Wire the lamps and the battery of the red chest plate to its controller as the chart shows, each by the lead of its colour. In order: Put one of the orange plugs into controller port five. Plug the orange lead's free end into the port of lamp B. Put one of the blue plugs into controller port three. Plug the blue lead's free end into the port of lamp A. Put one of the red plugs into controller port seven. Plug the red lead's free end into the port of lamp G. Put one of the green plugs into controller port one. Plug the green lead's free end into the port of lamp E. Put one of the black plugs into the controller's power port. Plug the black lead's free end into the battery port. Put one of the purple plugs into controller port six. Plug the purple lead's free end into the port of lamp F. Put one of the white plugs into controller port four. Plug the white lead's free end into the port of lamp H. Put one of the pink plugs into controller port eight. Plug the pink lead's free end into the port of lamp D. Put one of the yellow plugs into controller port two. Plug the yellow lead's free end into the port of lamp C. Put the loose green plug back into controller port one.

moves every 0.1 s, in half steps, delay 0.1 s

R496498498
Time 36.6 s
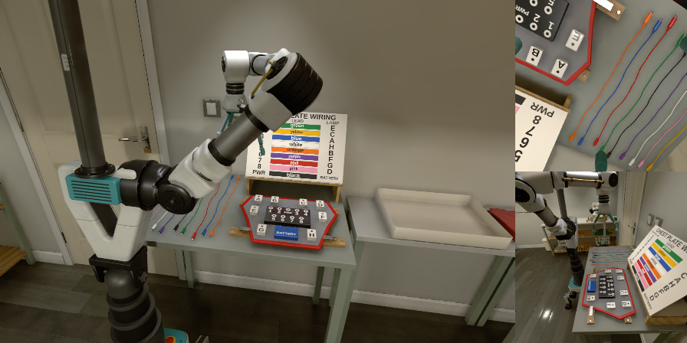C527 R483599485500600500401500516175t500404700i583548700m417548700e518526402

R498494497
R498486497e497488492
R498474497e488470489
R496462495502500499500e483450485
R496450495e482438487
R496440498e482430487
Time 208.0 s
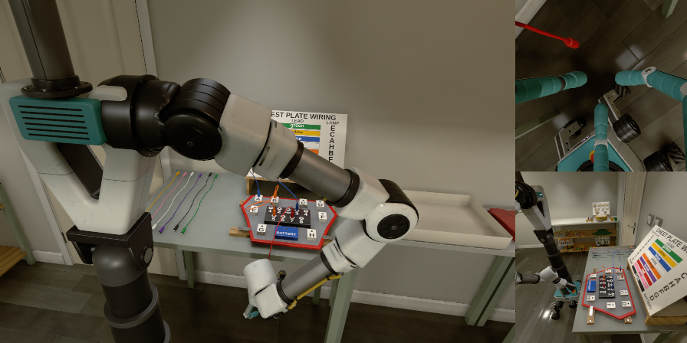C527 R508712411504592538499539408036t500476699i521512699m479512699e562579365

R496502498509614547500
R497502500508612545500e494508474
R499504508508604542500
R501506520507592538500
R503510536506578533500
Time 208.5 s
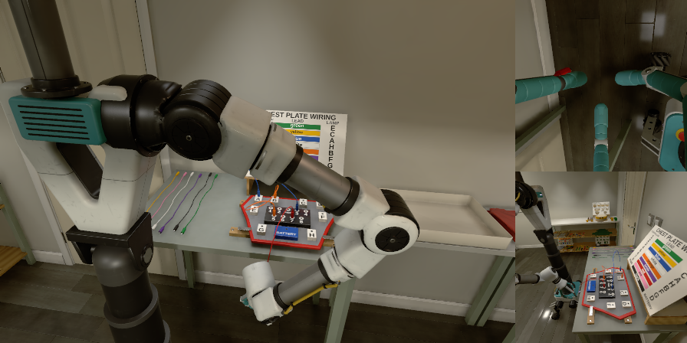C527 R508713412505592540428531438036t500476699i521512699m479512699e560581360

R506514549506562526500
R505514555503546520500
R504512553503532513500
R505506547502518509500
R504504543501510504500
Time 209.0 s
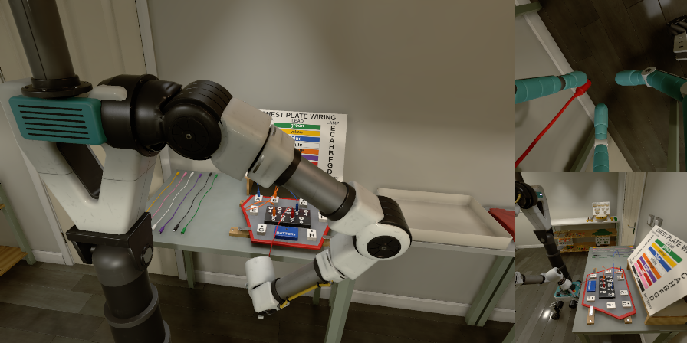C527 R509716421505591540409521465036t500476699i521512699m479512699e558585360

R504500537
R505500535
R504500527
R502500522
R500500516
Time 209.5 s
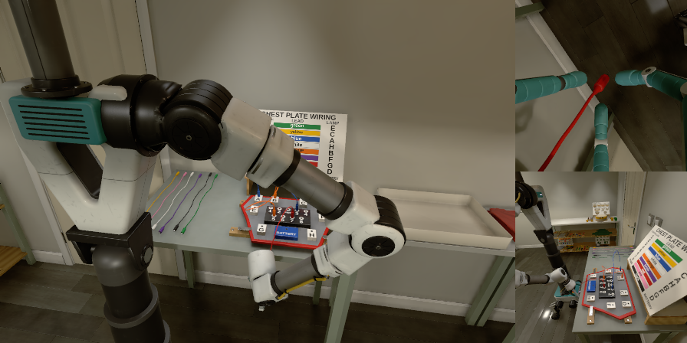C527 R510717428505591540408520467036t500476699i521512699m479512699e558586363

hold
hold
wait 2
Rt500503501i497498501m503498501
hold
Rt500503501m503498501
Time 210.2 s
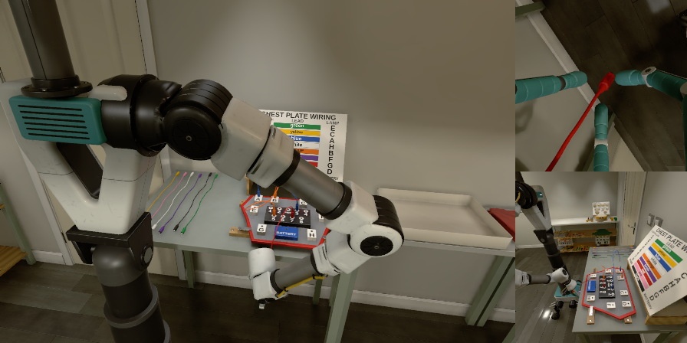C527 R510717429505591540408520467033t500477700i520511700m480511700e558586364

Rt500503501i497498501m504498501
Rt500504501i497498501m504498500
Rt500505500i496498501m505497500
Rt500506500i495498500m505497500
Rt500506499i494497499m505497499
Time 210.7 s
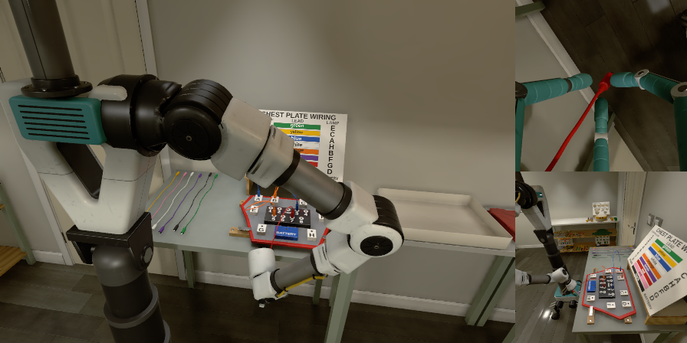C527 R510717429505591540408520467020t500484701i515508701m486508701e558586364

Rt500506499i494497499m506497499
Rt500507499i494497499m506497499
Ri495497499
Rt500504499m503498499
Rt500505498i497498499m504496498
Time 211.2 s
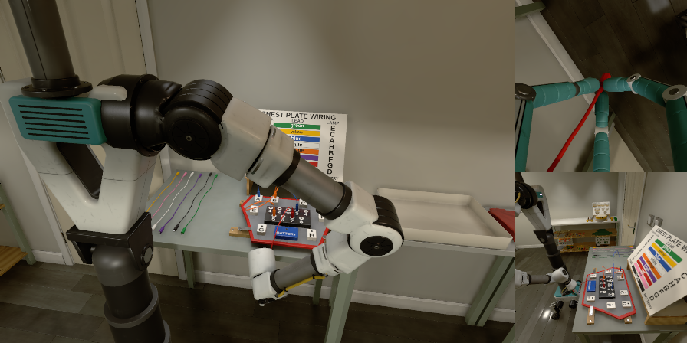C527 R510717429505591540408520467004t500492700i507505700m493505700e558586364

Rt500506498i496497499m505494498
Rt500507498i495496499m506493497
R498496497m505493498
R498488491i495495498
R500478484498500501500i496496498m505494498
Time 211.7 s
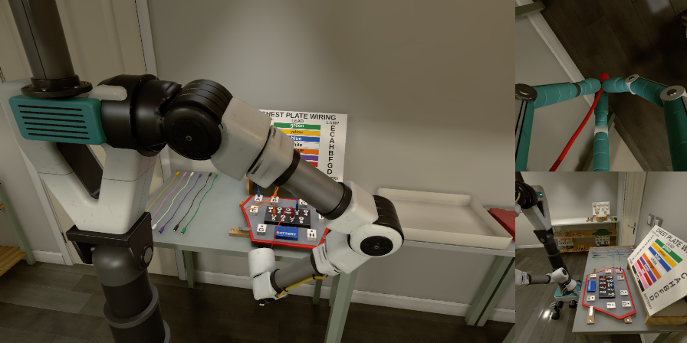C527 R510717429505591540408520467003t500493700i506504700m493504700e558586363

R500466474496500501500i497496498m505495498
R501454466494500502500
R502444460492500503500
R505434458492502506500
R510420461487504513500
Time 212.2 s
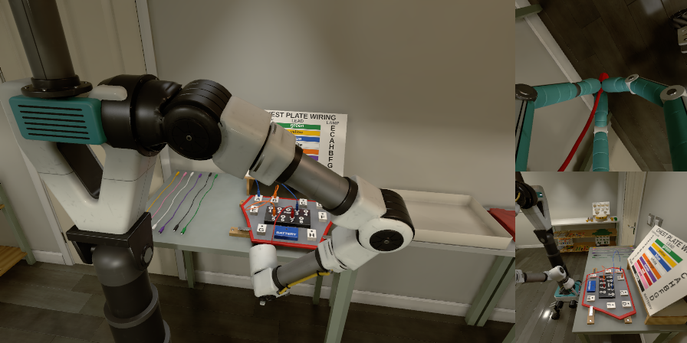C527 R511710423504593537407517466003t500493700i507504700m493504701e562578361

R517406463484508518500
R525394467480512523500
R526388469478514527500
R527384473478516527500
R527382476477518529500
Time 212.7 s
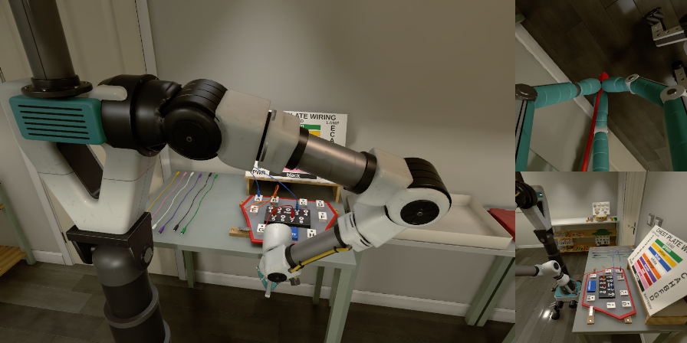C527 R514691416493596526404501472003t500493700i507503700m493504701e570555357

R523380487478522527500
R517378499477526526500
R513378510477530523500
R510378515476532522500
R507378518477532519500e492416471
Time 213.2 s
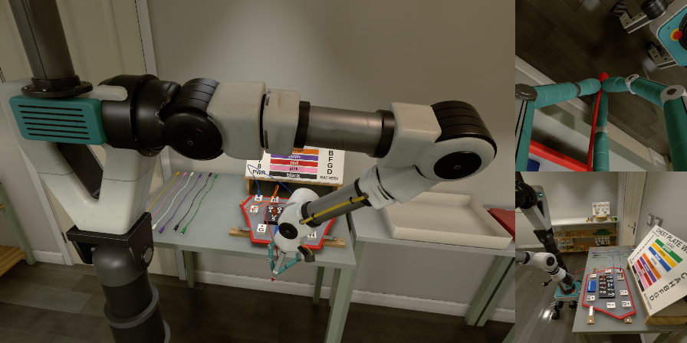C527 R518668414480597514402481489003t500493700i507503700m493504701e572531351

R502380522477534519500e490430472
R493390533476540514500e494460479
R485406548476550509500
R471424569477560500500
R465440587481568492500
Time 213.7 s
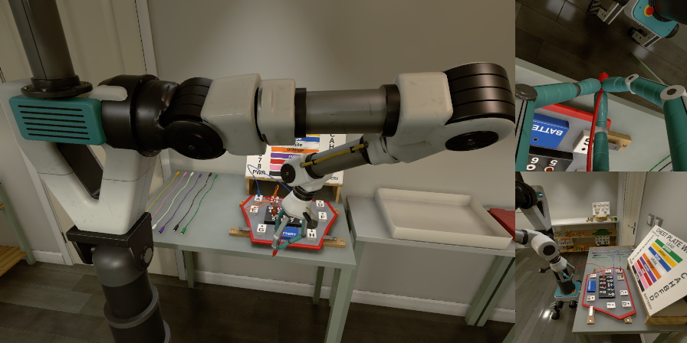C527 R518646420473596506406472520003t500493700i507503700m493504701e571525349

R457450600483574488500
R455456605488576484500
R457466606492574483500
R460478604498570481500
R463496601504562479500
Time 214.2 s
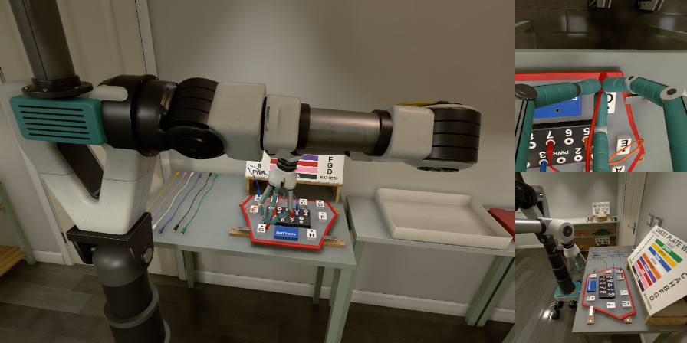C527 R511638440484599507425484565003t500493700i507503700m493504701e572545364

R468514595508552478500
R473530578511540481500
R479540557512528486500
R487542531510516490500
R493538513508508494500
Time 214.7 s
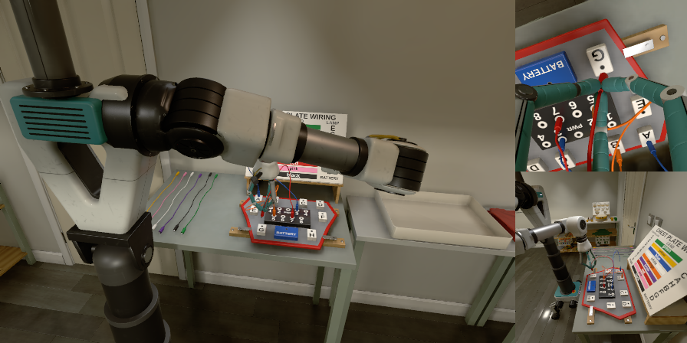C527 R507642457500599514447488584003t500493700i507503700m493504701e567564379

R495524504
hold
hold
hold
hold
